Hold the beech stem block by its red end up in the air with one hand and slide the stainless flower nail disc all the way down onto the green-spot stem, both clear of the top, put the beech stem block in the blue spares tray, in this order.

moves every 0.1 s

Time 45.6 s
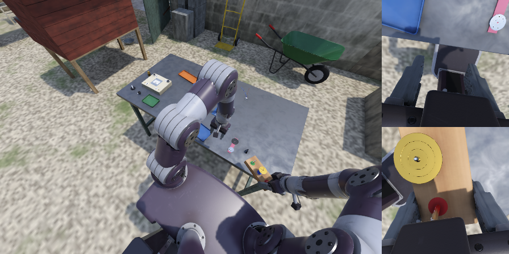C558 R598687284486595528591500542070e589567254 L542680347499600500581501441057e519561324

L558523491
L556525492500499498500
L544531493
L530536495
L516533497
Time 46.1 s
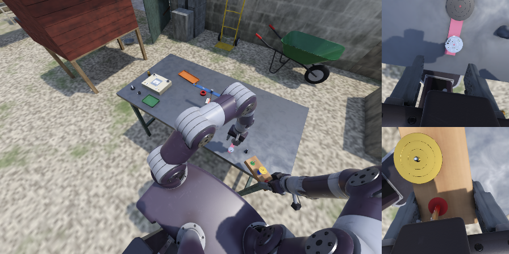C558 R598687284486595528591501542070e588567254 L567696343499600500582501442057e536579323

L506525499
L500515499
hold
L499499500
hold
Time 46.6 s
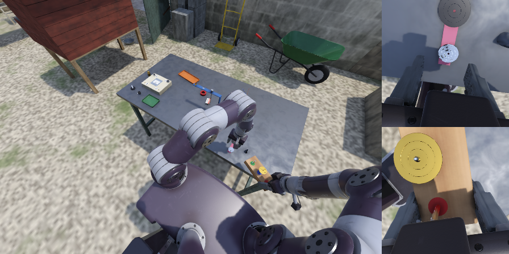C558 R598687284486595528591501542070e589567254 L569704343500600500582500442057e539585323

L500501500
L500510497500499500500
L500520495
L500527495
L500528495
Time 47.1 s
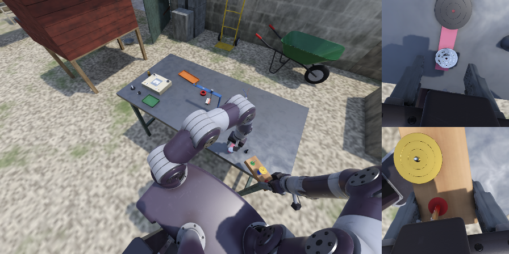C558 R598687284486595528591500542070e589567254 L569711341499600500582500443057e541592323

L500524496
L499519498501500499500
L499511499
L499506499
hold
